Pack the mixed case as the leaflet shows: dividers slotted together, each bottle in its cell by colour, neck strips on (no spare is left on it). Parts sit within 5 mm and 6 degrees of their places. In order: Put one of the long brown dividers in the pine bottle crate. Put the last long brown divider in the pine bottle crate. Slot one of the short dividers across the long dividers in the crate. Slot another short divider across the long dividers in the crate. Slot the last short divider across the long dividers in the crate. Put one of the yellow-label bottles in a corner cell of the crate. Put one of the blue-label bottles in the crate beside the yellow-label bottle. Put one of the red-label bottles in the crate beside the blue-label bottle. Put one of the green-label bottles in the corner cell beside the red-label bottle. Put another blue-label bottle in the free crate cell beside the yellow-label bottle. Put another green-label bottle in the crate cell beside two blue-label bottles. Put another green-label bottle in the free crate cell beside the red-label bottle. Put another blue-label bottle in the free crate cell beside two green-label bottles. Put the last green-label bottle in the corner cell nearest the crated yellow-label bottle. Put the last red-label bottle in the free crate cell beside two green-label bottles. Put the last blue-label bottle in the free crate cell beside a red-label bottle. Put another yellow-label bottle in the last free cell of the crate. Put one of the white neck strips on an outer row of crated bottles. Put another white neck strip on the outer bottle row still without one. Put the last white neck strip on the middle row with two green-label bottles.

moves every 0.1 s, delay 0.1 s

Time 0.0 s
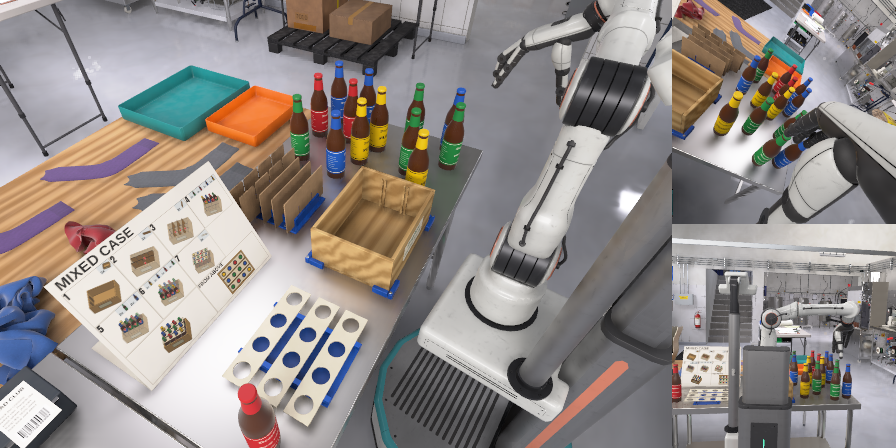C546 R625629497500600500419500559136t521485675i530648677m506649678r482650673l460647646e602579395

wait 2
Ri501500500m501500500r500485502l500497502
Ri503500500m502500500r501441491l502469509
Ri503500500m503500500r502416458l509424494
Rr503430424l510414454
Rr501468434l506446436
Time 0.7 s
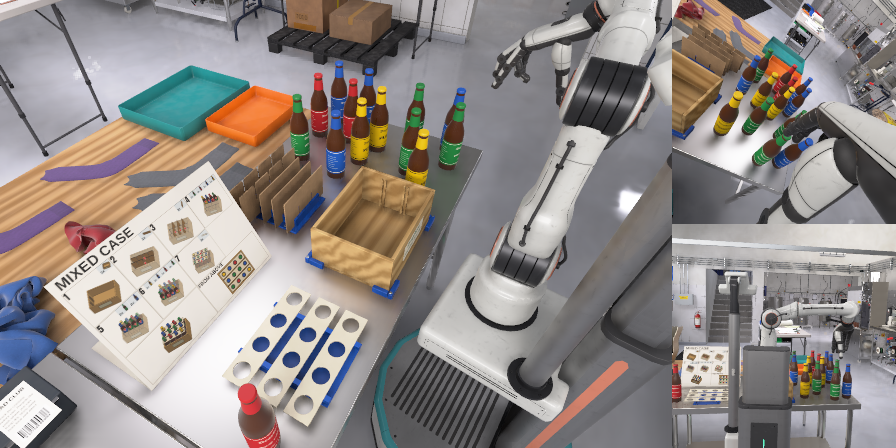C546 R625629497500600500419500559136t521485675i533648677m508649678r484573646l466588650e602579395

Rr501495466l501486452
R499500500i501500500r501500492l500501478
Rr501500498
R500497500l501501496
R500492499l501501498e500492500
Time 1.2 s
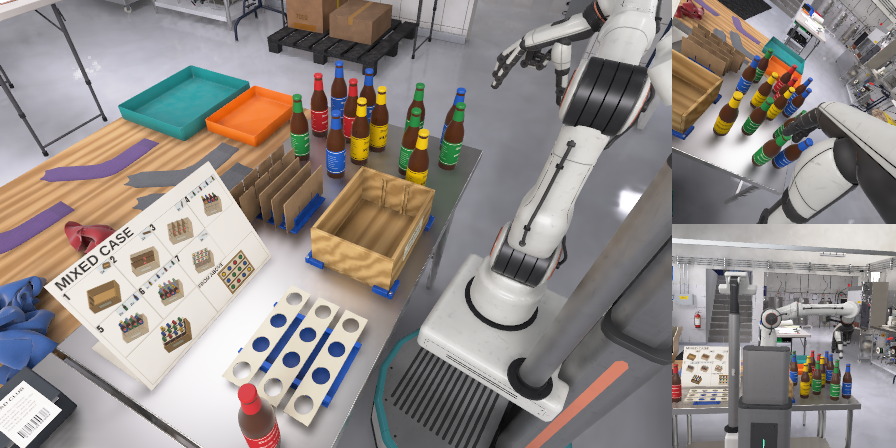C546 R625629497500600500419500559136t521484675i534648677m509649678r486557595l469555586e602579395

R499485499e500484499
R499479500e500480500
R500474500e501480501
R500475500e500480501
R499479499e500480500
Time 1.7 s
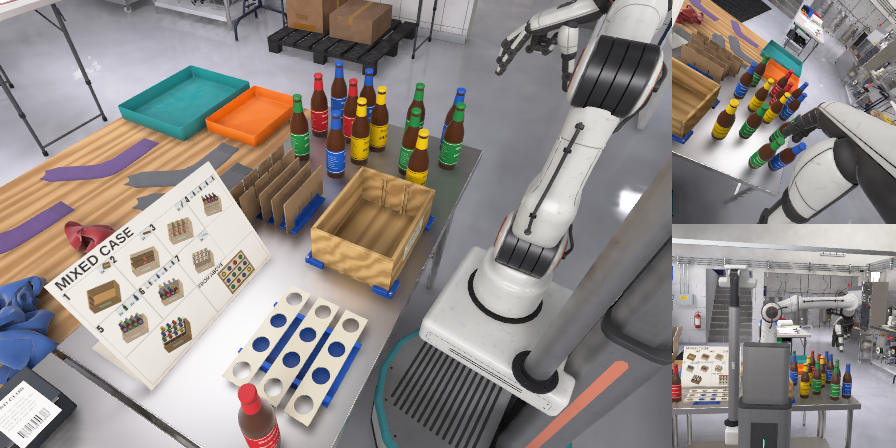C546 R625619497500600500419500559136t521484675i534648677m509649678r486557594l470556585e602571395

R499482499e500480500
R499480500e500480500
R500480500e500480500
R500479500e500480500
R500480500e500480500
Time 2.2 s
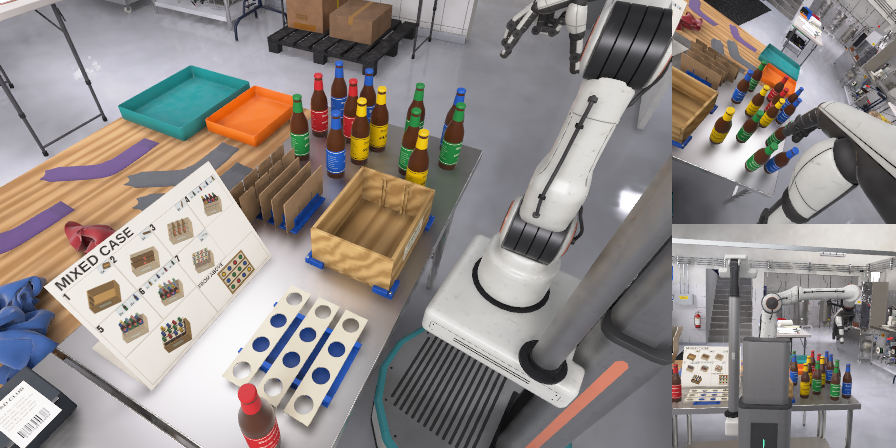C546 R625608497500600500419500559136t521484675i534648677m509649678r486557594l470556585e602560395

R499481500e500480500
R499485499e499480499
R499491499e499486499
hold
hold
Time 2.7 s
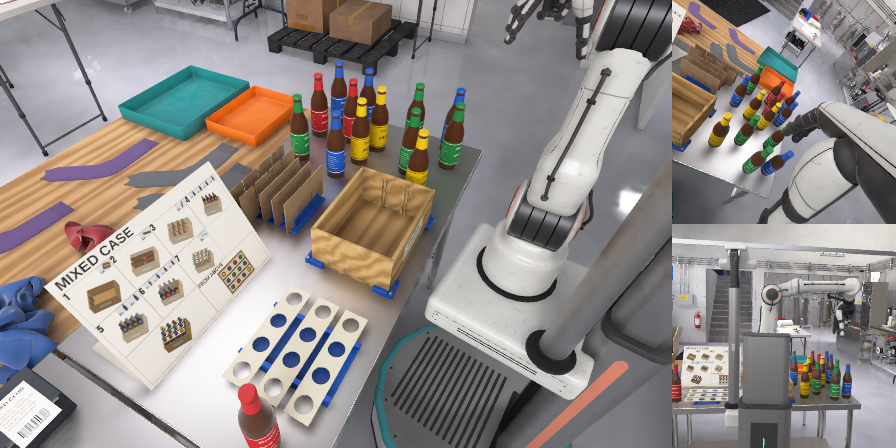C546 R625600497500600500419500559136t521484675i534648677m509649678r486557594l470556585e602549395

hold
hold
hold
B500497501
B501489502
B501479504
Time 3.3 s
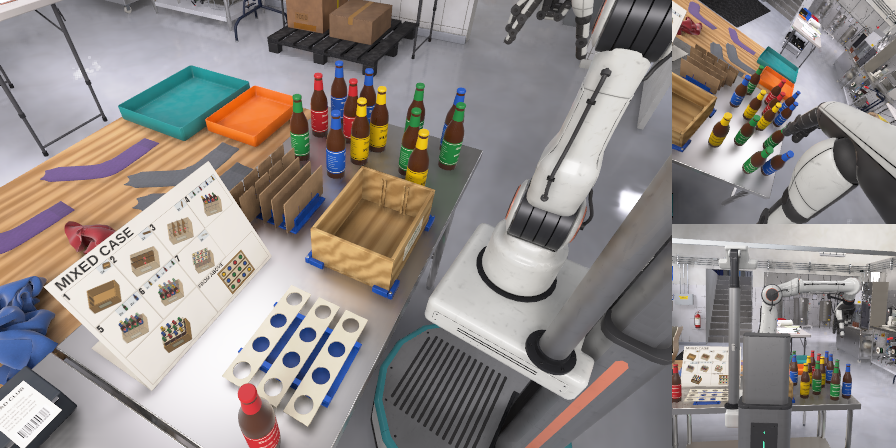C546 R625600497500600500419500559136t521484675i534648677m509649678r486557594l470556585e602550395

B502468507
B503459509
B504451510
B504445511
R500500501 B504439513
